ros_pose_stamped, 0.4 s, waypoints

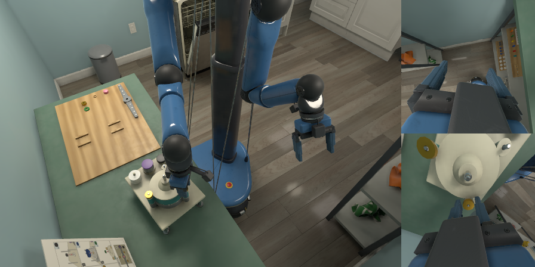R 547 174 166, 0 0 -100, -94 -34 0, 32. L 254 497 237, 24 40 -88, 66 -73 -15, 94. Base. Camera 838 447 930, -52 -35 -78, -52 86 -4
right_pose: {position: {x: 0.5465, y: 0.1738, z: 0.1659}, orientation: {x: -0.820, y: 0.573, z: 0.001, w: 0.000}}
right_gripper: {position: 0.0324}
left_pose: {position: {x: 0.2544, y: 0.4970, z: 0.2371}, orientation: {x: -0.912, y: -0.333, z: -0.189, w: 0.150}}
left_gripper: {position: 0.0940}
base: {forward: 0.0000, left: 0.0000, turn_left: 0.000}

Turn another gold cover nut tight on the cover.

right_pose: {position: {x: 0.5463, y: 0.1734, z: 0.1659}, orientation: {x: -0.989, y: 0.147, z: 0.000, w: 0.000}}
left_pose: {position: {x: 0.2543, y: 0.4969, z: 0.2372}, orientation: {x: -0.912, y: -0.333, z: -0.189, w: 0.150}}
base: {forward: -0.0001, left: -0.0001, turn_left: 0.000}
